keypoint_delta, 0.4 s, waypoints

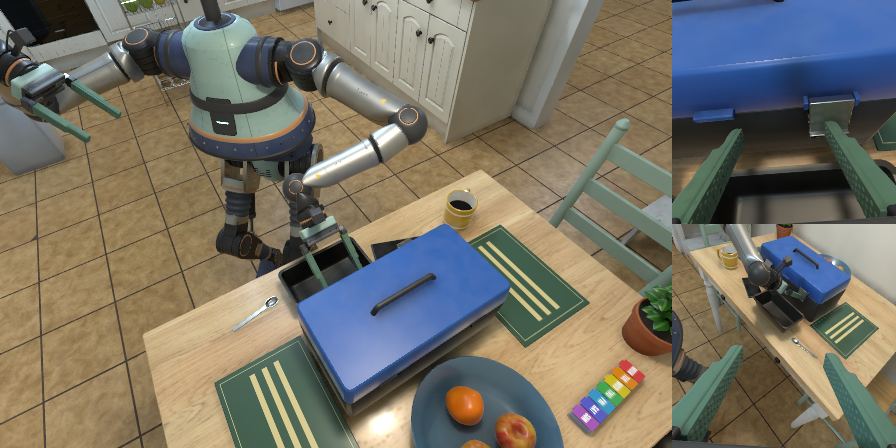R -493 407 615, 77 59 -25, -25 -9 -96, 80. L -26 723 436, 42 62 -67, -86 2 -52, 80. Camera 841, -4 77 64, 100 6 0

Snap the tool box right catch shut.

R500500500 L497496505500499500500500500
